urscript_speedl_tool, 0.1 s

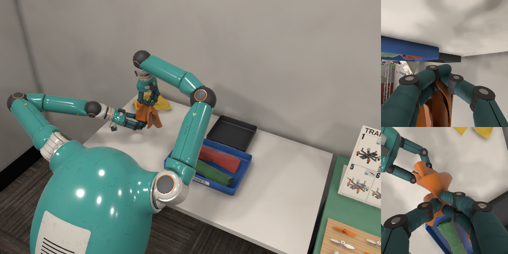R -129 927 1284, 9 98 19, 77 -19 61, 0, tips 0 -13 145, 12 1 146, -12 2 146. L -166 1069 1307, 91 40 12, -13 -1 99, 0, tips 0 2 144, 12 2 145, -12 -3 147. Base. Camera 1163, 3 64 77, 100 -5 0

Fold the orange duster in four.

speedl(in_tool([0.000, 0.000, 0.000, 0.00, 0.00, 0.00]), a=5) # right
rq_move(255) # right
set_thumb([0.000, 0.000, 0.000]) # right
set_index([0.000, 0.000, 0.000]) # right
set_middle([0.000, 0.000, 0.000]) # right
speedl(in_tool([0.004, -0.005, 0.003, 0.09, 0.09, 0.03]), a=5) # left
rq_move(255) # left
set_thumb([0.000, 0.000, 0.000]) # left
set_index([0.000, 0.000, 0.000]) # left
set_middle([0.000, 0.000, 0.000]) # left
set_base([0.000, 0.000, 0.00])
